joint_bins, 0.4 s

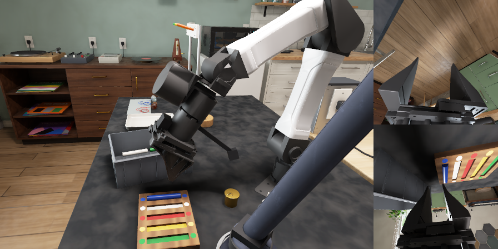R joints 59 -11 131 28 94 3, 224 -45 64, 33 42 -85, -81 58 -3, 30. L joints 1 24 73 82 90 -2, 397 295 127, 1 -1 -100, 5 100 -1, 75. Camera -97 252 381, 63 -66 -41, -72 -70 3

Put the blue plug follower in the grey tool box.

129 133 132 119 128 128 102 128 128 128 128 128 128 255
